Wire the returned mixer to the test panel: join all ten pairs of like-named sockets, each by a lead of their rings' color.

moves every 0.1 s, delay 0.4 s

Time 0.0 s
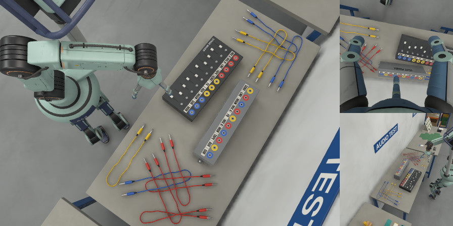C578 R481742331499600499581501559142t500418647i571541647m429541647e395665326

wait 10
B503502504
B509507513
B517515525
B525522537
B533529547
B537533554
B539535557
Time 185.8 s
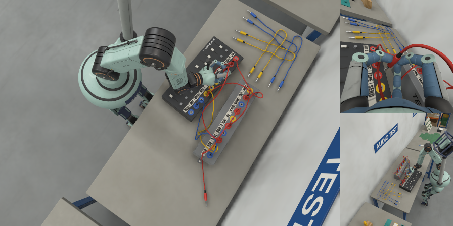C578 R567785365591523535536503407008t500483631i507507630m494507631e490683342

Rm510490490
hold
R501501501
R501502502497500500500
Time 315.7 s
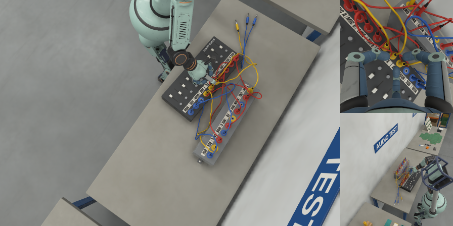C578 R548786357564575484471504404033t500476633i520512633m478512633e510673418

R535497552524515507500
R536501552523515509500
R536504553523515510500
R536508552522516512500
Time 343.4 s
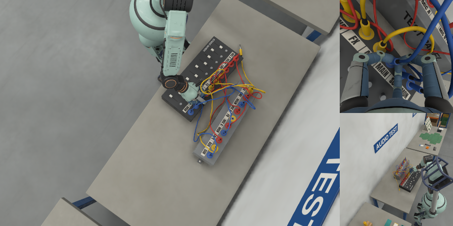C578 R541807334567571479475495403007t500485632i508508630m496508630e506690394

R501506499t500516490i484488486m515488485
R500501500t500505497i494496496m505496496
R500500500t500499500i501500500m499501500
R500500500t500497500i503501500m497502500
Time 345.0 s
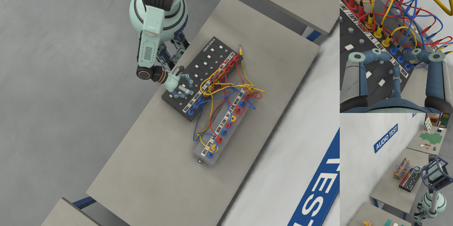C578 R523793343584547474473494404031t500477632i521512633m480512632e491688396

hold
hold
hold
R505497514508501500500
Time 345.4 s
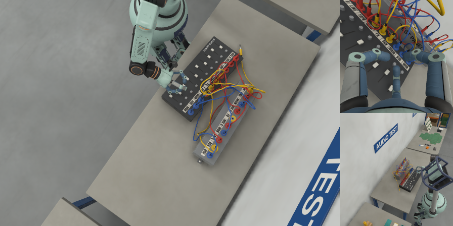C578 R517791346584547474474494404031t500477632i520512633m480512632e487686399

R512493529517501501500
R519491540525500504500
R524491545530500507500
R528491545531500510500
R530492543531499514500
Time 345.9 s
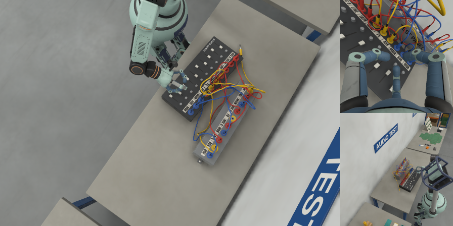C578 R518790348584548476473499404031t500477632i520512633m480512632e488684400

R532494540529499519500
R535496539526499523500
R538497539522499526500
R538499536517500528500
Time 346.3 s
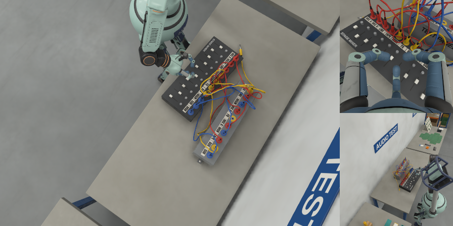C578 R528787368578562498470535411031t500477632i520512633m480512632e498675412

R538501534511501528500
R538502533505502527500
R539504532500503526500
R539506530496504524500
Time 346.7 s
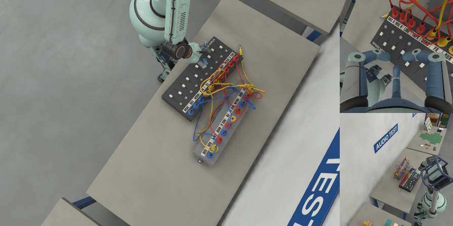C578 R541785386553581526456553428031t500477632i520512633m480512632e510669426

R541510528492507522500
R543514527488509519500
R547519525485511515500
R549525521484512511500
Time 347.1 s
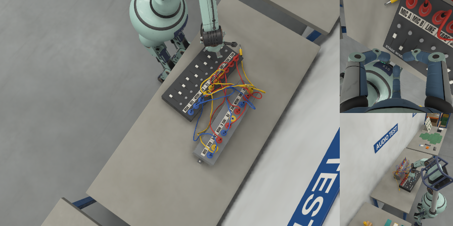C578 R556787401516593532435535433031t500477632i520512633m480512632e518667436

R546531513487511507500
R541533505491508504500
R528529498496504502500
R517522495
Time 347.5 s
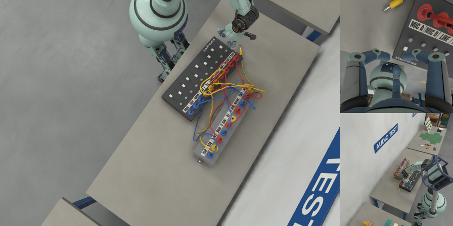C578 R574793412490599514422501438031t500477632i520512633m480512632e530670439

R507512496501500500500
hold
R500500500
hold
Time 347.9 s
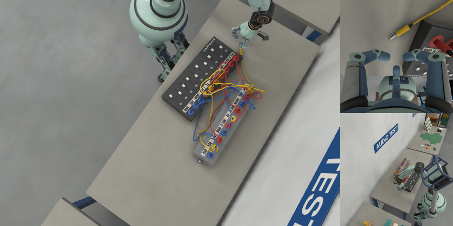C578 R592806415483598501416486448031t500477632i520512633m480512632e548680437

R500501500
R498510499498498500500
R497519499496497500500
R497525499496497500500
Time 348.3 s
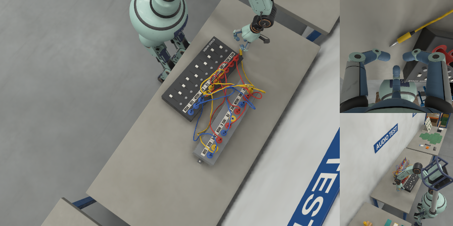C578 R593809414482598502416486448031t500477632i520512633m480512632e551683435

R498526499497498500500
R499523499498499500500
R499516500499499500500
R499509500
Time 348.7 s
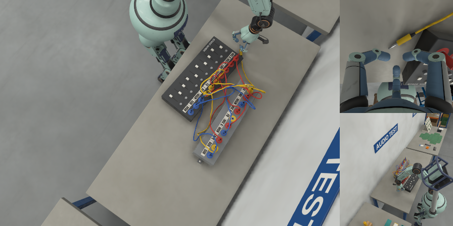C578 R593813414483598499417485446031t500477632i520512633m480512632e553684435

hold
Ri500499500
Rt500499501
Rt500504501i496497500m504498500
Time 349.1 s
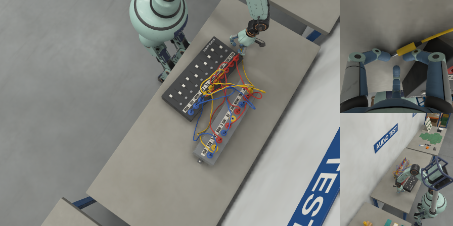C578 R592823413482598495418483445030t500477632i520512633m480512632e558689433

R500501500
R500502500i496497500m504497500
R500503500t500503500i496497500m504497500
Rt500503501i496497500m504497500
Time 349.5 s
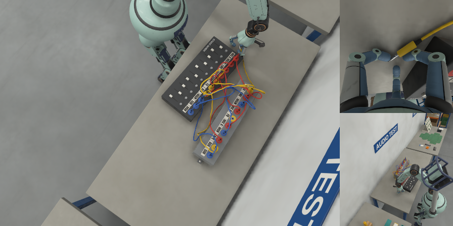C578 R592824413483598495419483445030t500477632i520512632m480512632e558689433

Rt500497501i496497500m504498500
Ri495497500m504498500
Rm504498500
Ri495497499m504498500
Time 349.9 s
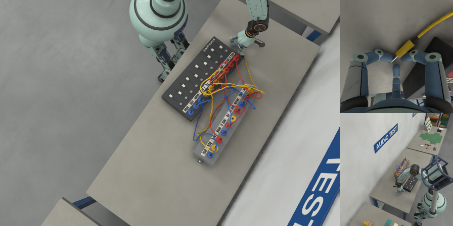C578 R592824413483598495418483445020t500482632i516509633m485509632e559690433

Ri495496499m504498500
Ri495496499m504497500
Ri495496499m504497500
Rt500501501i498498498m502499498
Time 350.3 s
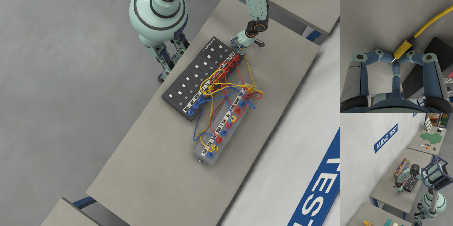C578 R592824413483598495418483445013t500482631i511507633m489506633e559690433

Rt500504499i494496494m506497494
Rt500508497i489493490m510495491
Rt500508496i488492489m510495491
Rt500508497m511495492
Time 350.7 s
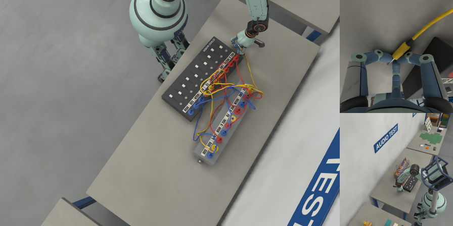C578 R592824413483598495418483445008t500481631i507505634m493503633e559690433

R500501500i488493491
Rt500506497i490493492m510496493
Rt500506497i489493492
R502501501500503500500t500504499i493495495m507498496
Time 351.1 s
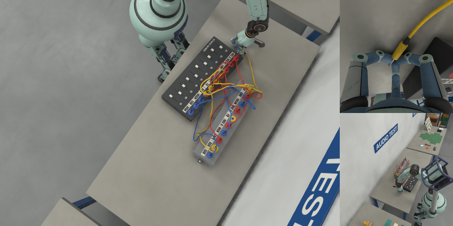C578 R592824413483598495418483445003t500484630i506504631m495501631e559690433

R509500505500509500500t500501500i496497498m504500498
R516499508500514500500
R519499510500518500500
R521499511500520500500t500503499m505499497
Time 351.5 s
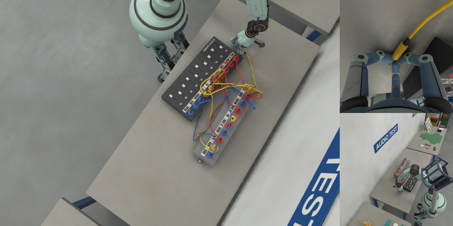C578 R592824413483598495418483445003t500484631i506504631m495501631e559690433

R520499511500519500500i495496496
R518500510500517500500
R514501508501514500500
R509501505501510500500
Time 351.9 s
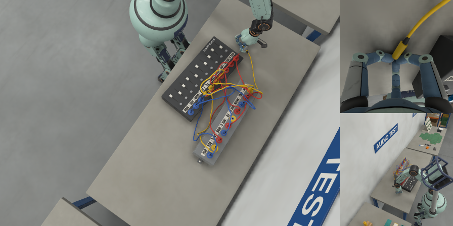C578 R598824416482598498409483462004t500484632i506504633m494502632e561692434

R505501502
hold
Ri495496497
hold
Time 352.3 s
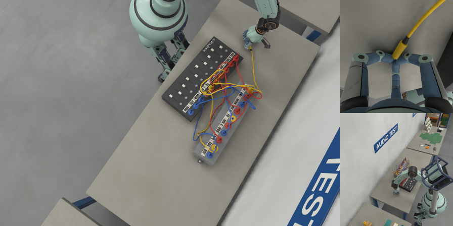C578 R605824421482598503403482486004t500484632i506504632m494502632e564695435

Rt500502499i496497497m504499498
Rt500499500i502500499m498503500
Rt500495501i510505500m490507501
Rt500493502i514507500m486509501
